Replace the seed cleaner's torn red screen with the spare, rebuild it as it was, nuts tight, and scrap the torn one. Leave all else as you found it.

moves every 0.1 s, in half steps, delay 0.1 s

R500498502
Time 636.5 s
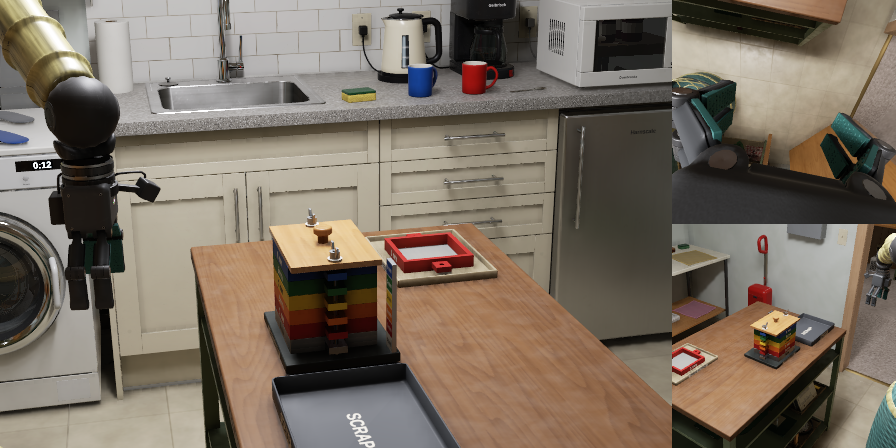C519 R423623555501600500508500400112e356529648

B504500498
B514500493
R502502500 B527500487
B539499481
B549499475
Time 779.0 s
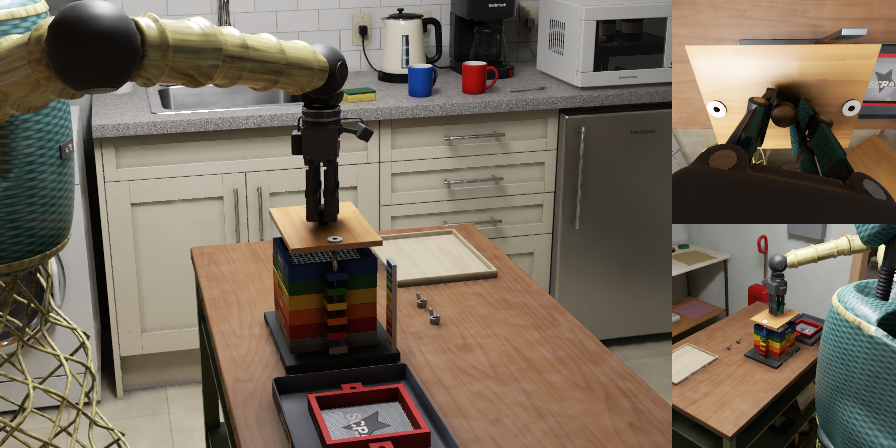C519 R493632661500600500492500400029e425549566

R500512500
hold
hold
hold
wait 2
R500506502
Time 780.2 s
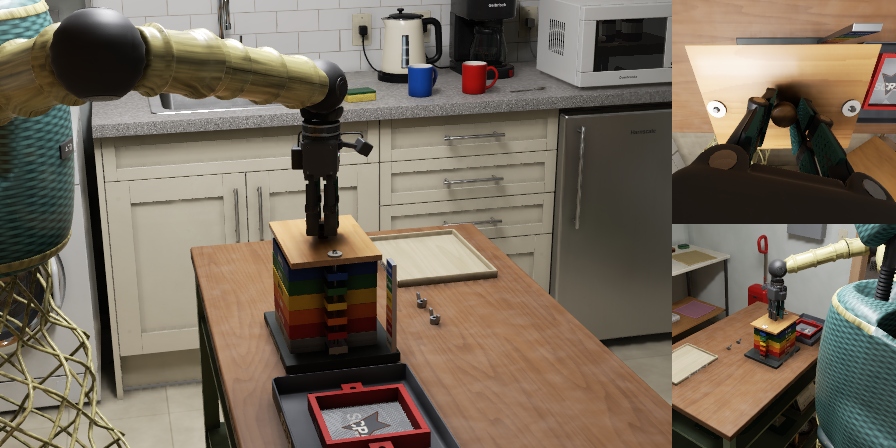C519 R493638661500600500492500400029e426552566

R500504502
hold
hold
hold
hold
R500484500e498500498
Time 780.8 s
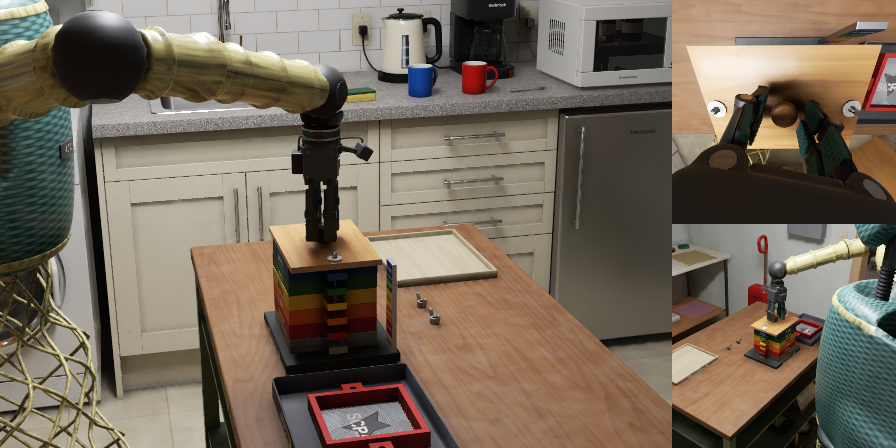C519 R493639662500600500492500400049e426552566

R500468500e494494496
R500452502500502500500
R504446506500504500500
R517462515500512500500
R534488528500524500500
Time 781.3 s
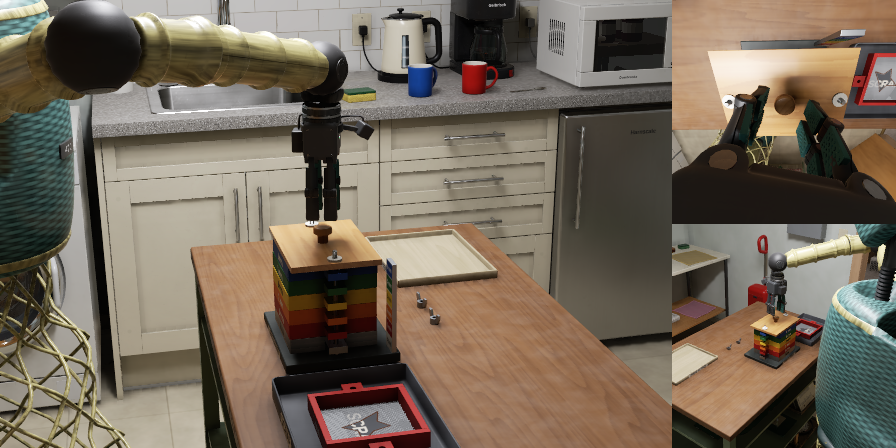C519 R494628663500600500488500401049e426548567

R557512547500540500500
R575524562500554500497
R586528573498564500500
R590530577498568498500
R590538575500566498500
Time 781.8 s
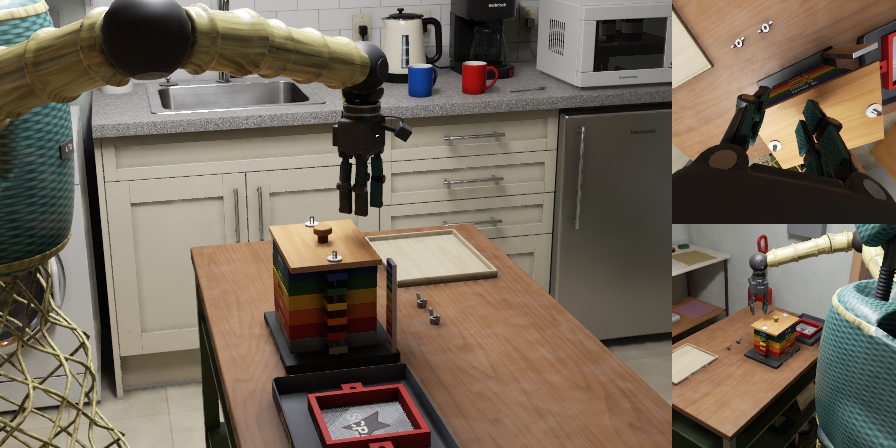C519 R514633679499600499441499419046e442548588

R586546571500564498500
R578564564500558498500
R569580558500552496500
R555598545500542496500
R542608534500530496500
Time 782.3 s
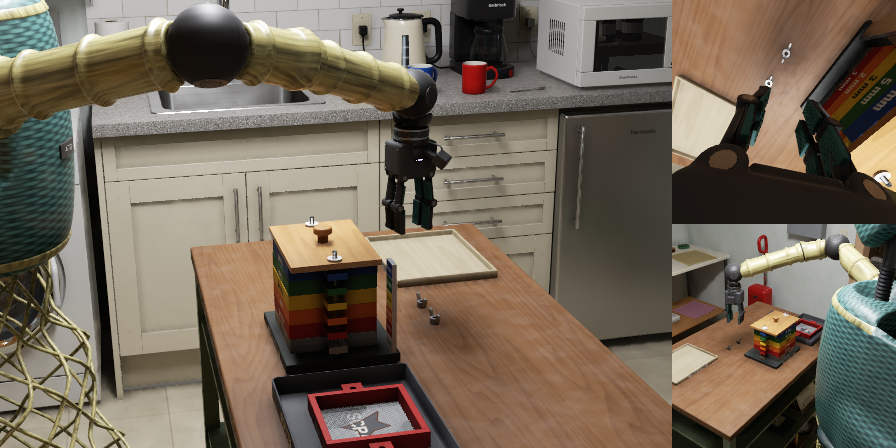C519 R534652695499600500409499458046e457558612

R525614521500520498500
R515608513502512498500
R506584506
R500558500
R498532500500500498500
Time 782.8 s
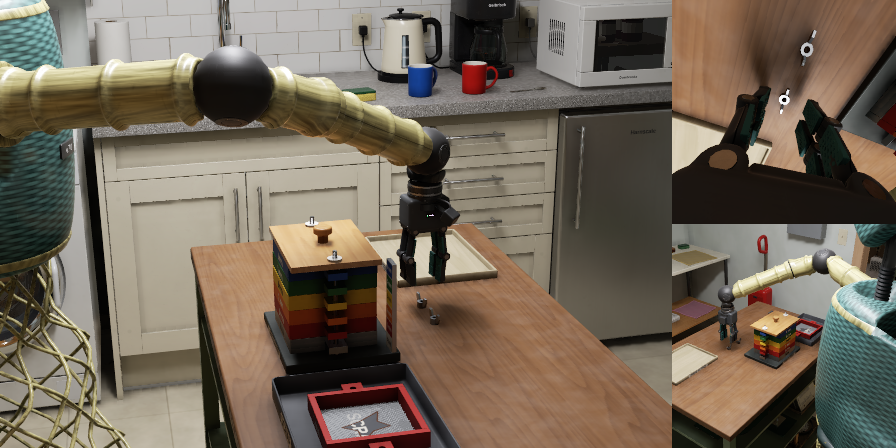C519 R539677699500600500405500468046e461573619

R498516500
hold
hold
hold
R500512502500500500493
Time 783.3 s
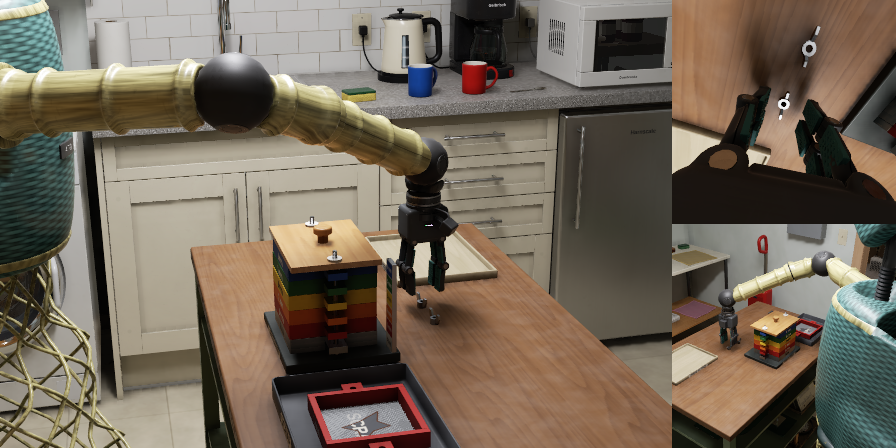C519 R538679698500600500405500468046e462574619

R500526502500500500489
R498536502
R498534502
R498524500
R500514500
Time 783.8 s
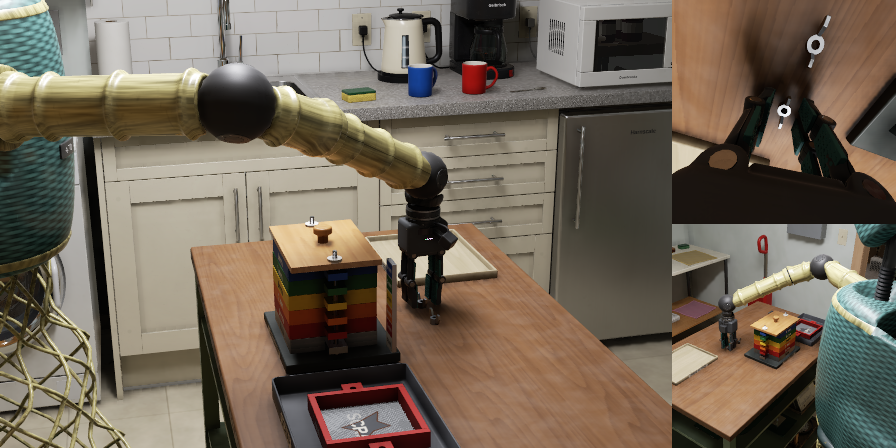C519 R538687699500600500405500468035e462579620

R500506500
hold
R500500500500500500466
hold
hold
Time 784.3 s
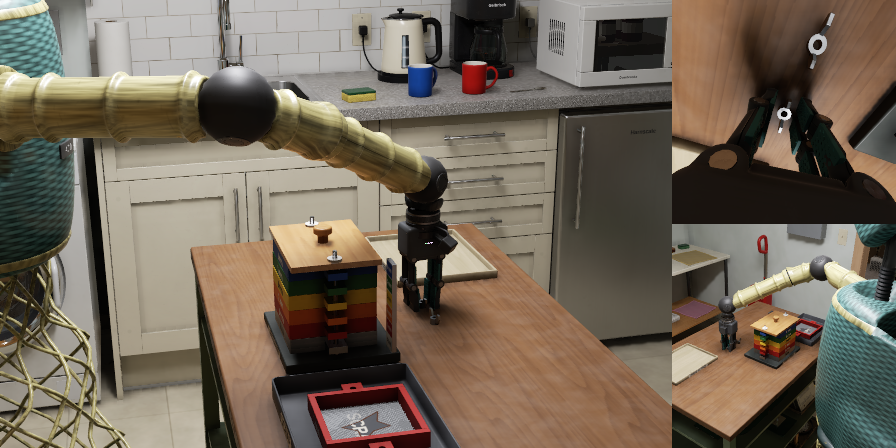C519 R538687699500600500405500468013e462579621

hold
hold
hold
R498482500
R498460500
R498424500
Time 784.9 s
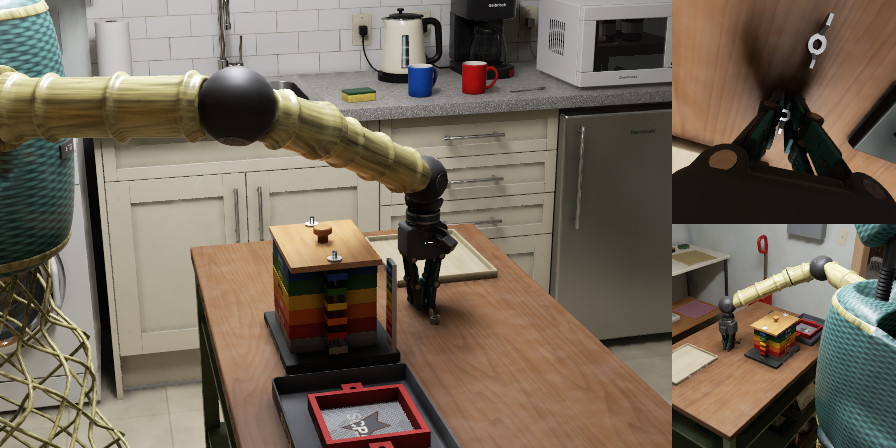C519 R538685699500600500405500468012e462577620

R494398498500496500500
R484378495500490500500
R473374491500486502500
R459376488500478502500
R445384483498470502500
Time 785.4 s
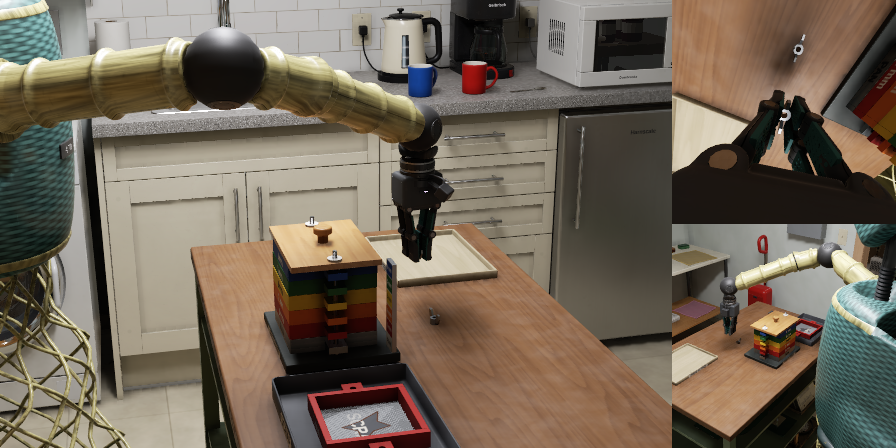C519 R534656698501600501408501460012e456559611

R423400476500460502500
R404416471500450502500
R390440466500442502500
R384456466500436502500
R386466466500436502500
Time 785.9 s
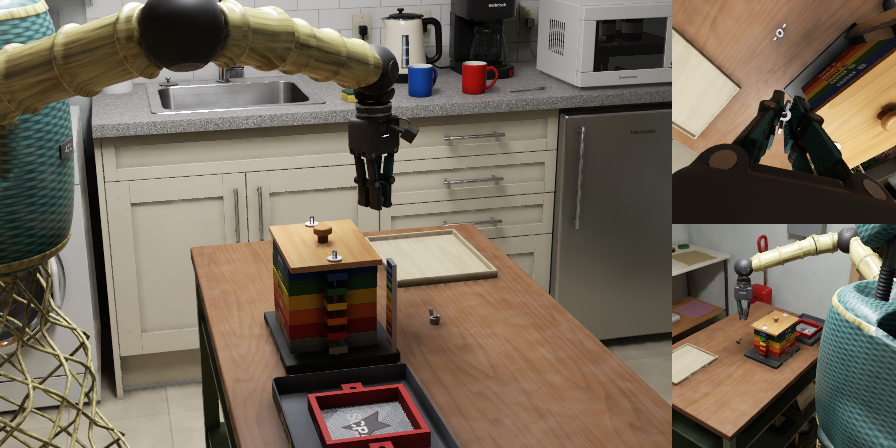C519 R510634690501600500434501425012e443546591

R394470468498442504500
R421484476498458504500
R449500485500474502500
R476522493500486502500
R490538499500494502500
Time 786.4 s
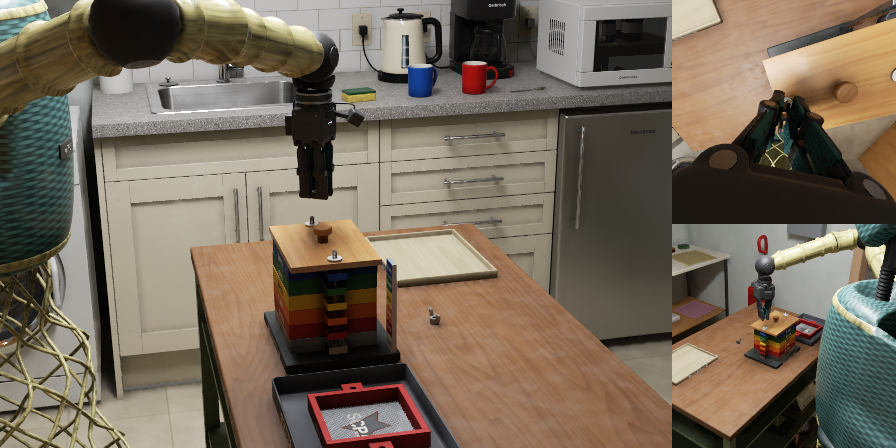C519 R488629684501600500469501405012e435544580

R498534500
R500520502
hold
hold
hold
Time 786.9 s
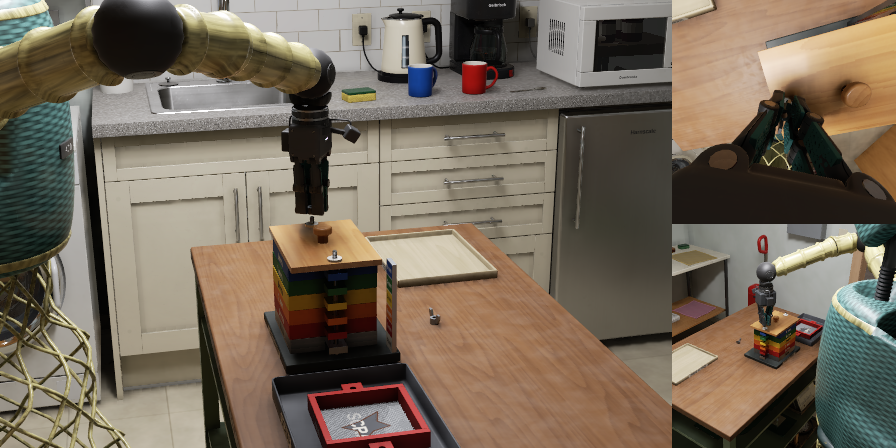C519 R488635684500600500470500405012e436547580

R500510500
R500520498
R500520500
R500514500500506500500
R500508500500542500500
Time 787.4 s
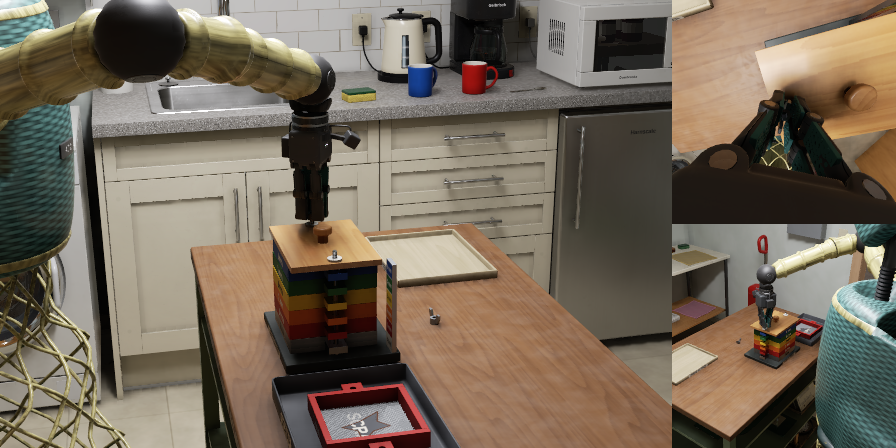C519 R488639684500600500469500405012e437548580

R500504500498582500500
R500498500498596500500
R500492500498590500500
R500490500498558500500
hold
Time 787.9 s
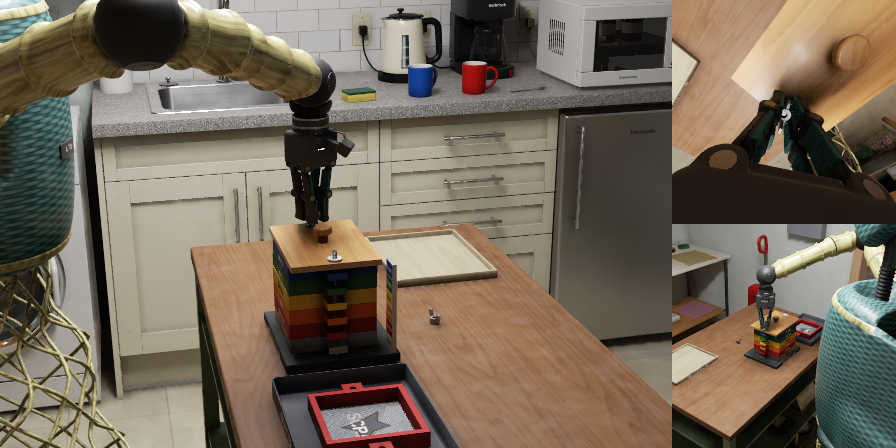C519 R488639684500600500415500447012e436543582

R500490500500504498500
hold
hold
R500490500500500500518
hold
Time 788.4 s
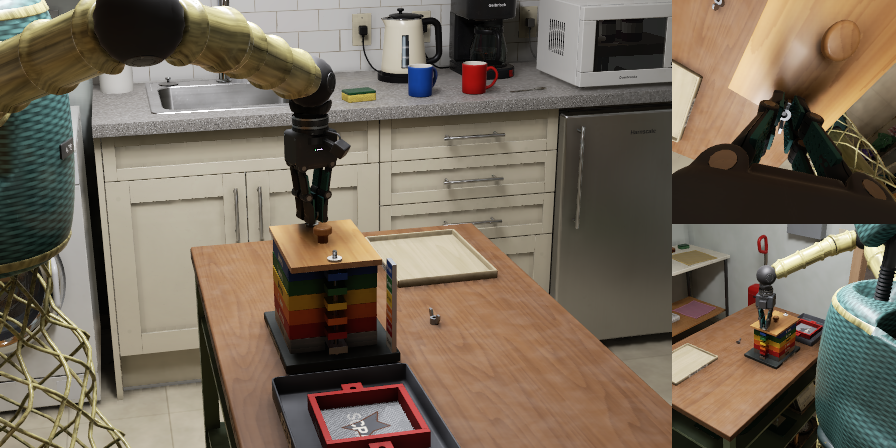C519 R488639684500600500413500450012e436543582

hold
hold
R500498502
R498480502e496496496
R500460502e494488498
